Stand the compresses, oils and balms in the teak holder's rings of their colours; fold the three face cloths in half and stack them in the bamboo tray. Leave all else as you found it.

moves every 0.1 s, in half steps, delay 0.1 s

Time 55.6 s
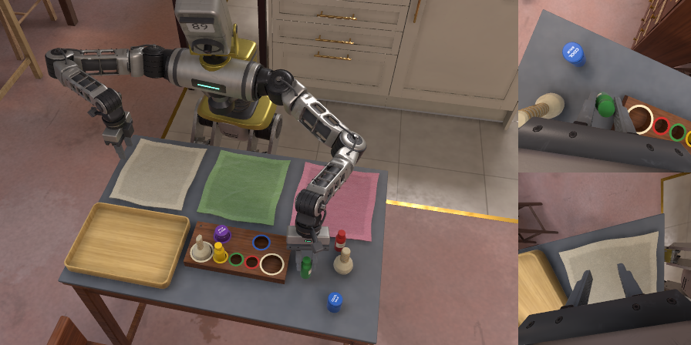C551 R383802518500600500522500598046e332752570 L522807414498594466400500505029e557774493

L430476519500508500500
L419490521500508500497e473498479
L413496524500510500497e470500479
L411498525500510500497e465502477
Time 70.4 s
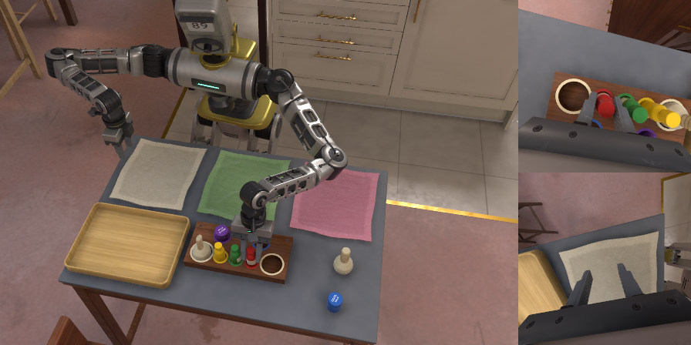C551 R383802518500600500522500598046e332751570 L485815424493594466402501522029e544781486

L500508500500500500500
L500500500
hold
hold
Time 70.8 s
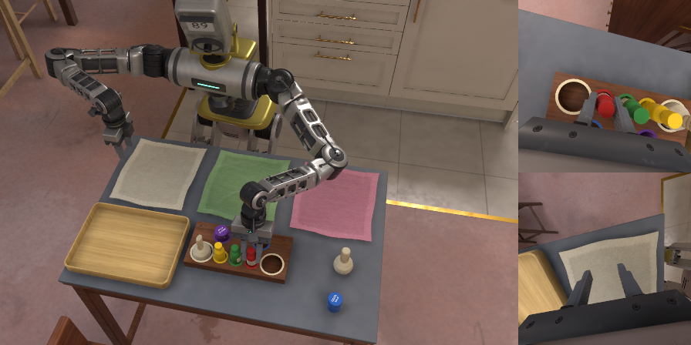C551 R383802518500600500522500598046e332751570 L486815424493594466402501522029e544781486

hold
L500500500500500500497
L500500500500500500497
L500500500500500500508
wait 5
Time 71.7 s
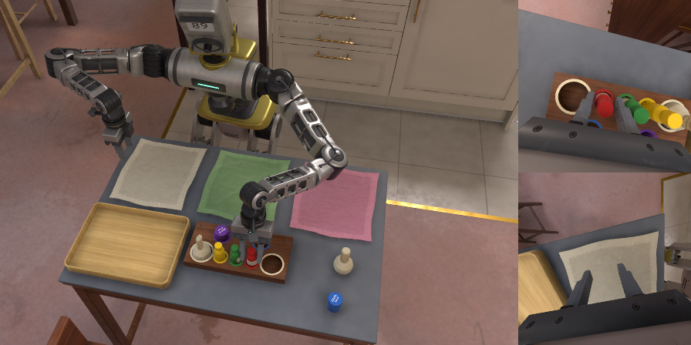C551 R383802518500600500522500598046e332751570 L486815424493594466402501522037e544781486

hold
L500488503
L501472504
L503454506
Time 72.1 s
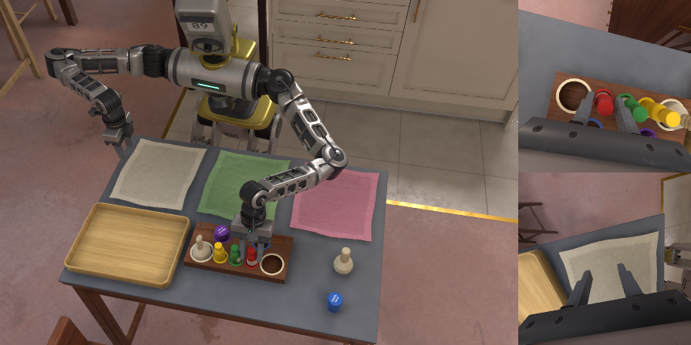C551 R383802518500600500522500598046e332751570 L486812425493594466402501522037e544781486

L505442509
L521440511501498501500
L541448511501494501500
L566466510500492500500
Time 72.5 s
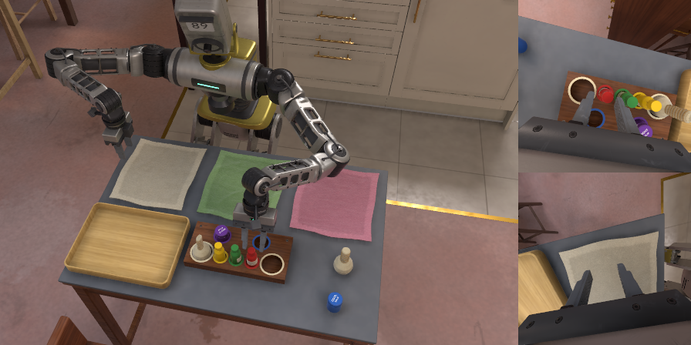C551 R383802518500600500522500598046e332751570 L492799427493594466402500519037e547776486

L583484510500490500500
L593492509500490500500
L595492508500490500500
L593492509500490500500
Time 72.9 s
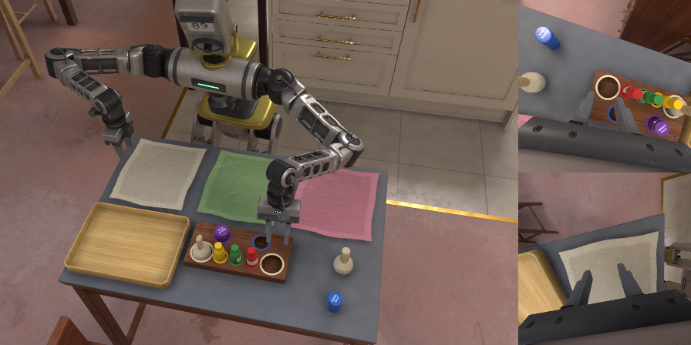C551 R383802518500600500522500598046e332751570 L509797429495594466401500513037e559774494

L593494509500490500500
L593496506501490499500
L595498502501490499500
L594506495500490500500
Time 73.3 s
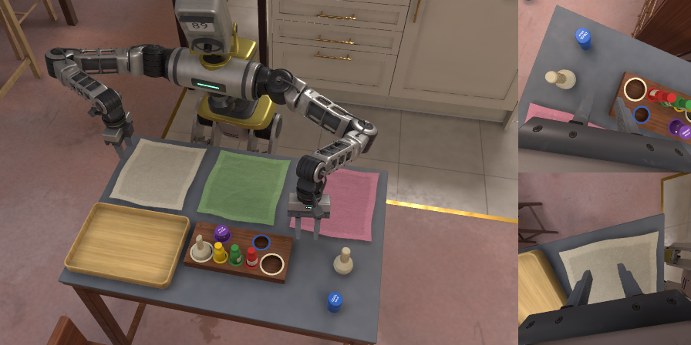C551 R383802518500600500522500598046e332751570 L530796430498594466400500505037e569770504

L590512488500490500500
L580516483500492500500
L567514481500492500500
L550510486
